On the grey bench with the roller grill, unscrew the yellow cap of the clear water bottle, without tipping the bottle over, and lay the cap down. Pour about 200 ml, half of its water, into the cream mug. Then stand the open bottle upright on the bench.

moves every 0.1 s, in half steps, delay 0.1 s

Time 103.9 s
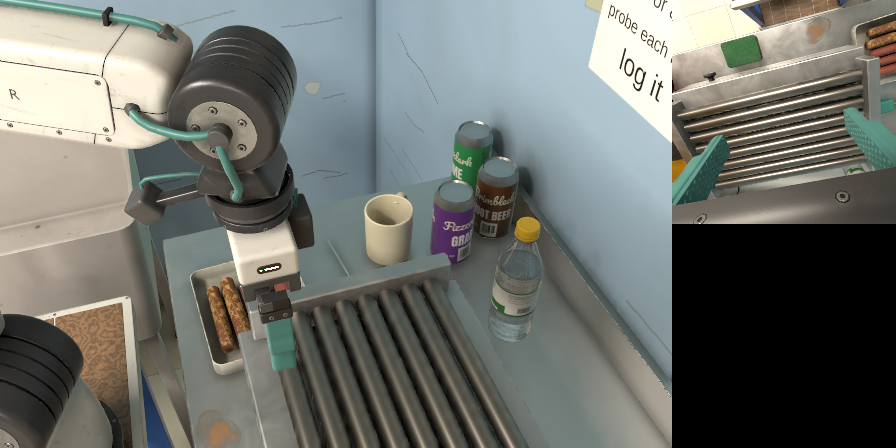C543 R486625353500600500473500596110

hold
R521502516500508500500
R550508541500518500460
R573512557500526500460
R582512564500530500460
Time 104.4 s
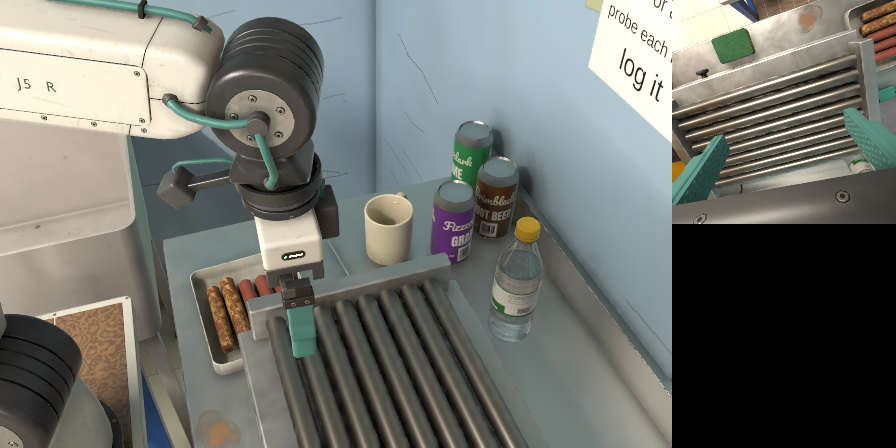C543 R493626359500600500482500598110

R586514566500532500500
R586514568502532498500
R586512568502532498463
R586512568500532498500
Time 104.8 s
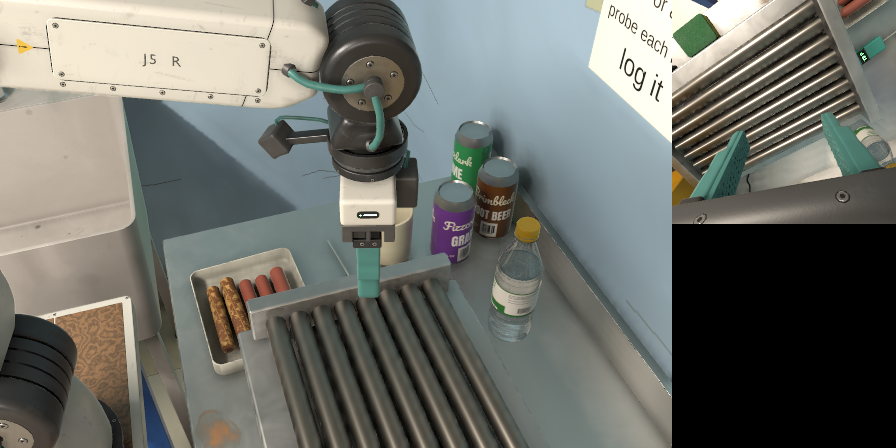C543 R511629374500600500506500600070

R584514566500530498500
R584514566502530498500
R586516566502532500500
R586516568500532500500
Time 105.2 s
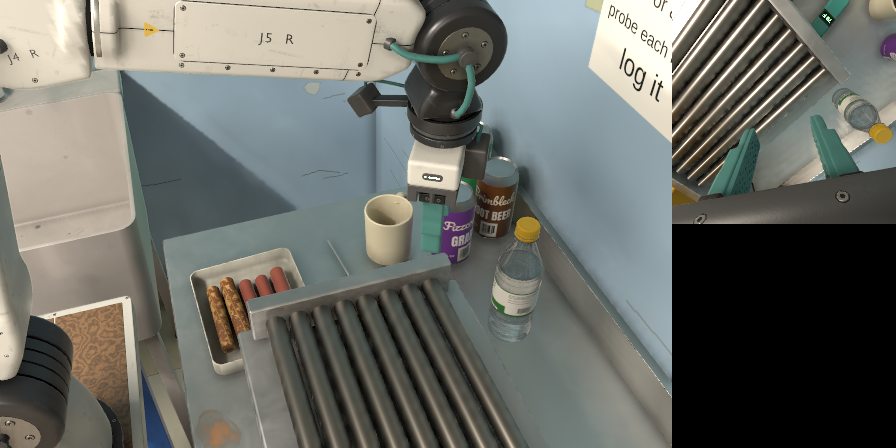C543 R530632388500600500529500596050

R584520566500532498500
R582522564500530498500
R582528564500530500500
R580534564502532500500
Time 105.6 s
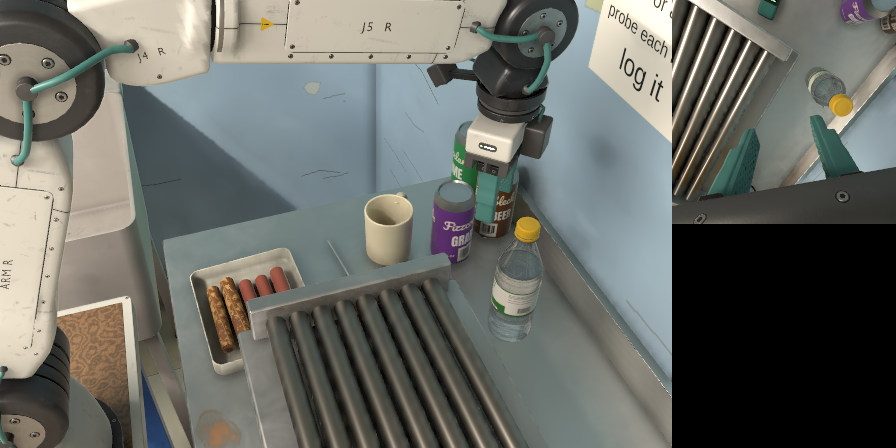C543 R549636403499600499551501586050

R571538557502528498500
R558540546500524498500
R537528530500516498500
R517514512
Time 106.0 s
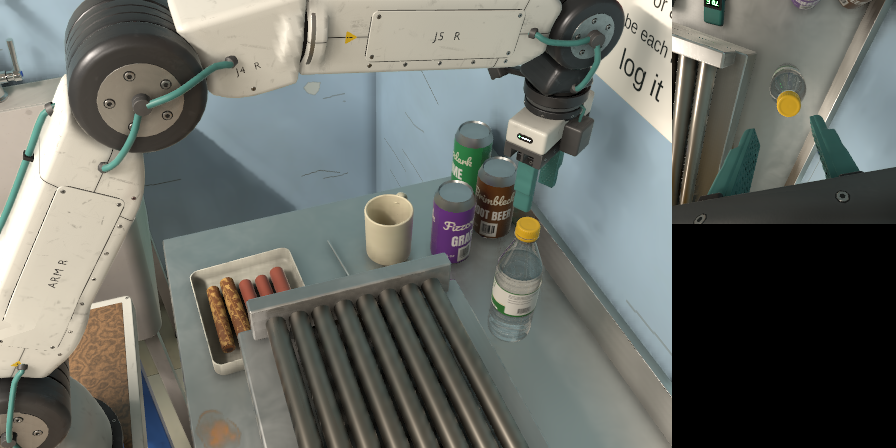C543 R563645415499600500568501574050

hold
R500500500
hold
hold
R494516501500510500500
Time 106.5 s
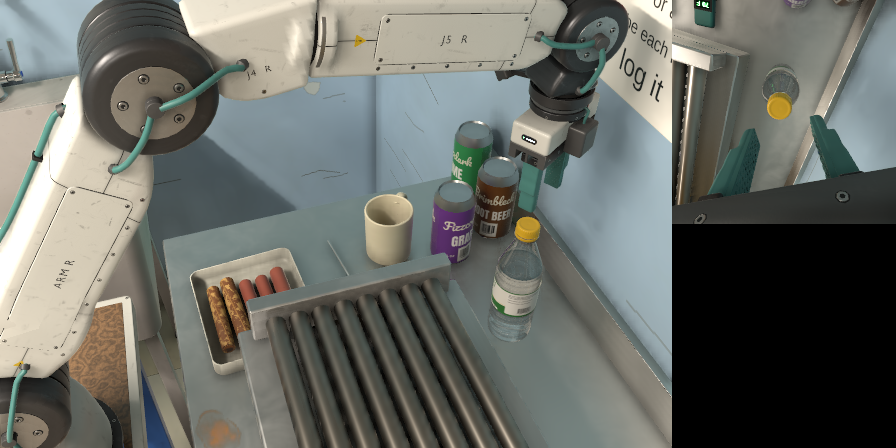C543 R564645415500600500568500573050

R490532503500522500500
R490544503500528500500
R492548501500528500500
R496544500500522500500
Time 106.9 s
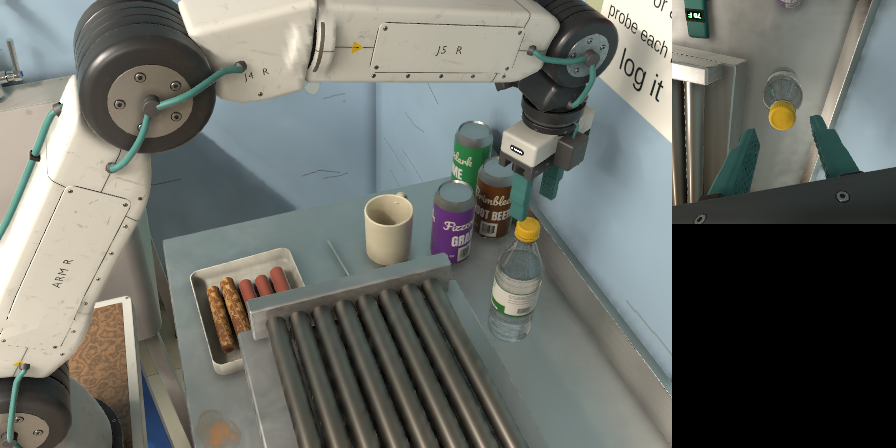C543 R563651416500600500578500563050

R498534500500512500500
R500520500500506500500
hold
hold
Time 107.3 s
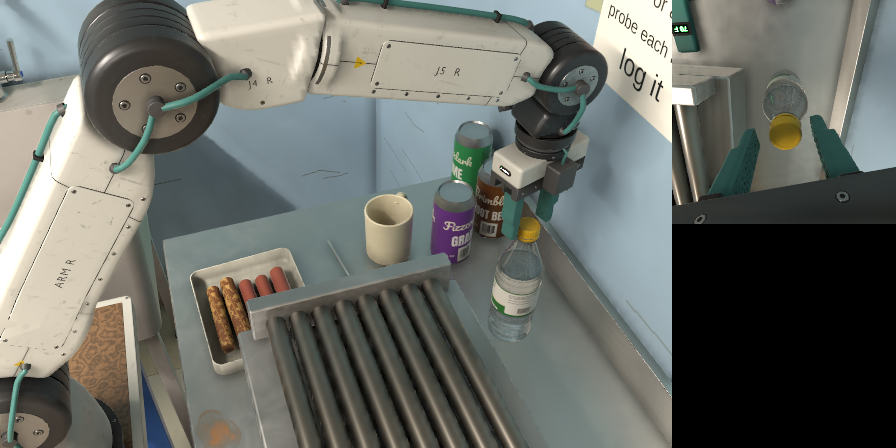C543 R562659416500600500584500554050

hold
R500502500500500500460
R500502498500500500460
R500502498500498500460
R500500500500498500461
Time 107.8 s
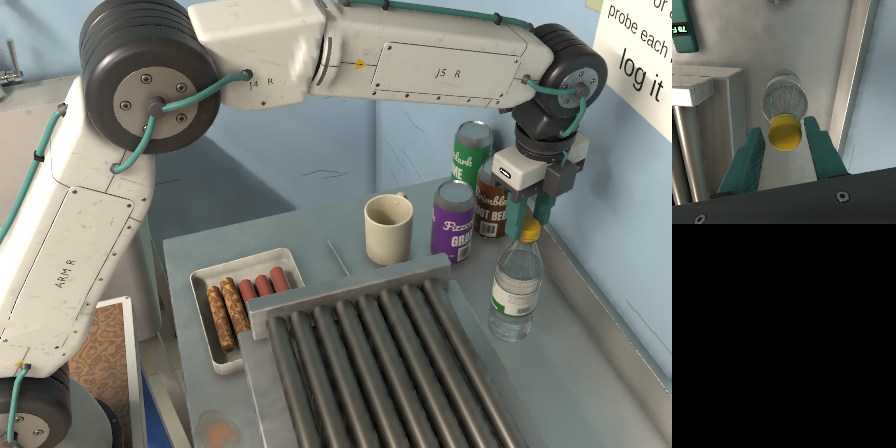C543 R562659416500600500584500553030

R500500500500500500500
hold
hold
hold
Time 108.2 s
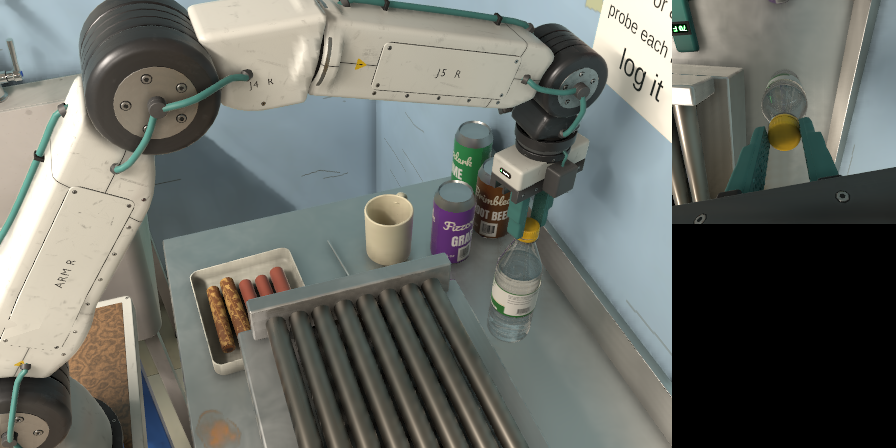C543 R562659416500600500584500554030

hold
hold
R498482502500502498500
R493462505500504498500
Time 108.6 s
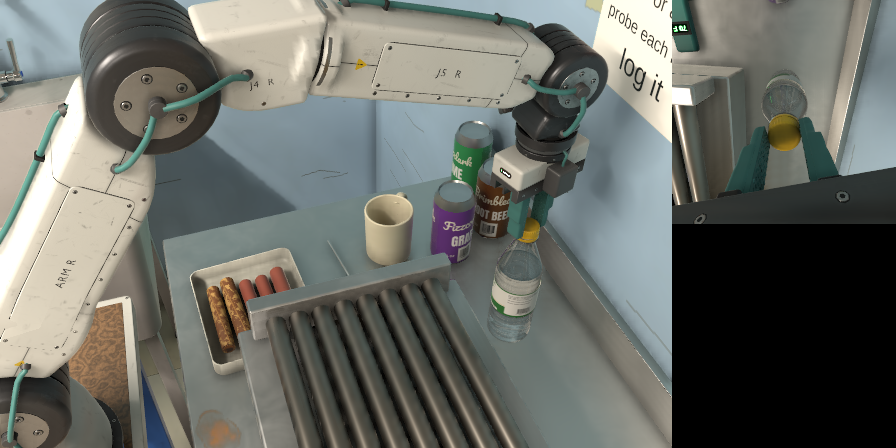C543 R562659416500600500584501554030

R478450522500510500500
R462452539500516500500
R447460553500520500500
R435474554502522500500
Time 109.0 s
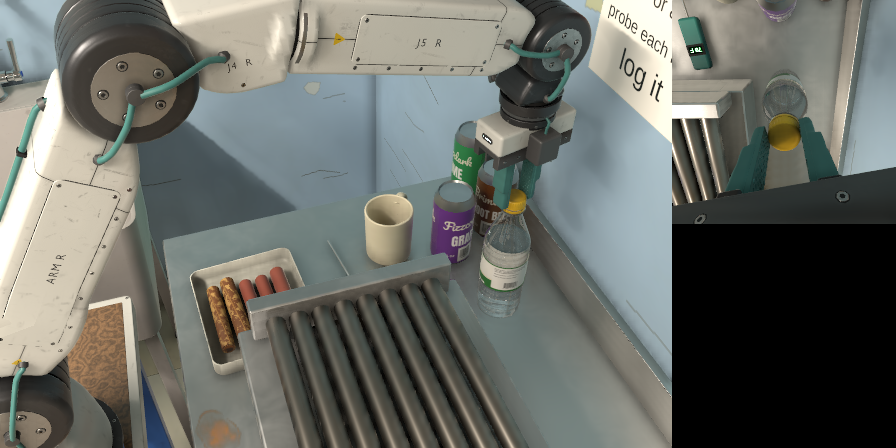C543 R556650422501600500589500546030

R423482547502522500500
R414480534500522500500
R411482524500522502500
R410484514500520502500
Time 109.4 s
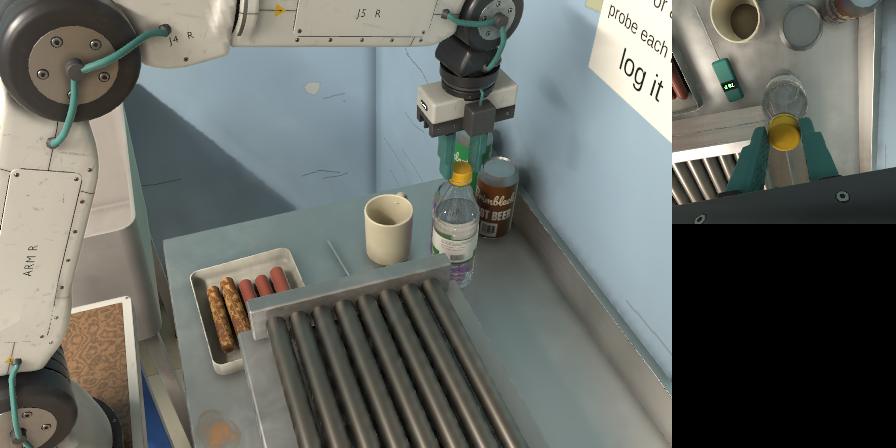C543 R539646431500600500595500530030

R407488505500520500500
R405488503500522500500
R409488507500522500500
R412490518500522500500
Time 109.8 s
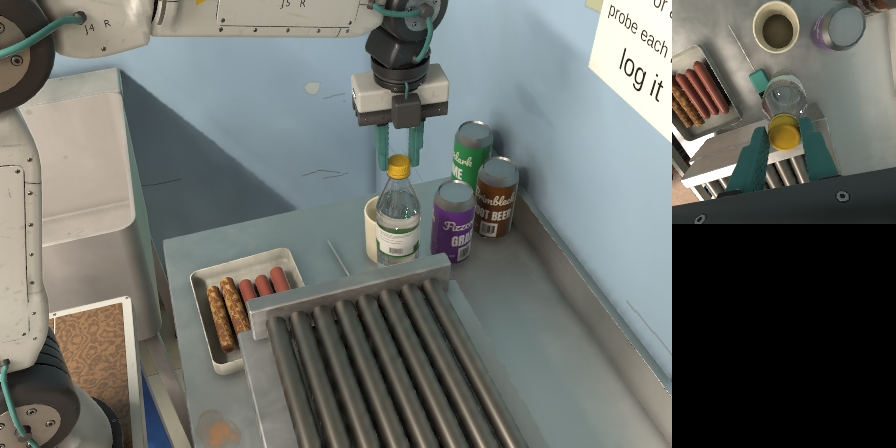C543 R519644433500600500599500514030

R415492532500522502500
R421496545500520502500
R436500562502520500500
R453502576502522500500
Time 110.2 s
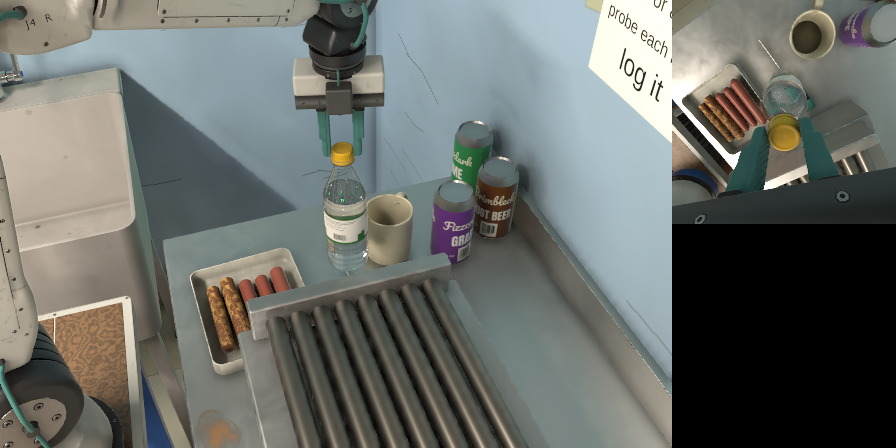C543 R501644441500600500600500498030

R468506585500522502500
R482510589500522500500
R500514586502522500500
R518520582502520500500
